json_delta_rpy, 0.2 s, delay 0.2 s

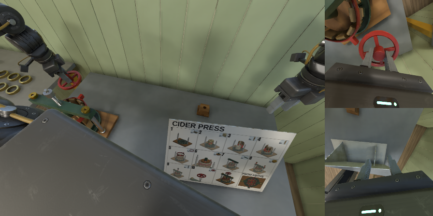R 520 -181 313, 0 -1 -100, 63 -78 0, 46. L 337 673 222, 17 -2 -99, 52 85 7, 31. Base. Camera 114 34 682, 50 27 -82, 47 -88 0

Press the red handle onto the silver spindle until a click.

{"left": {"position": {"x": -22.0, "y": -14.6, "z": 43.2}, "rotation": {"roll": 0.0, "pitch": 1.7, "yaw": 3.6}, "grip": 0.00}}
